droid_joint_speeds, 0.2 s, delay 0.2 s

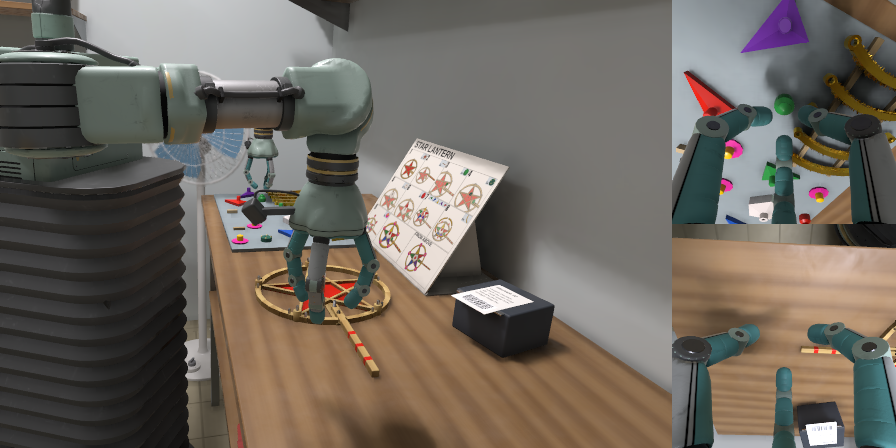R joints 95 38 -92 76 -123 113 91, 586 -267 150, 0 0 -100, 0 100 0, 53, tips 0 -35 147, 30 17 147, -30 17 147. L joints 82 112 -95 91 -115 93 32, 174 696 65, 0 0 -100, 15 99 0, 29, tips 0 24 146, 19 -11 146, -19 -11 146. Torso joints 322. Base. Camera 698 -838 418, -17 94 -28, 98 19 6

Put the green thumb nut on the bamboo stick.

[0.00, 0.00, 0.00, 0.00, 0.00, 0.00, 0.00, 0.62, 0.000, 0.000, 0.000, 0.000, 0.000, 0.000, 0.000, 0.000, 0.000, 0.05, -0.05, -0.27, -0.05, 0.11, -0.28, 0.09, 0.78, 0.000, 0.000, 0.000, 0.000, 0.000, 0.000, 0.000, 0.000, 0.000, 0.000, 0.000, 0.000, 0.00]
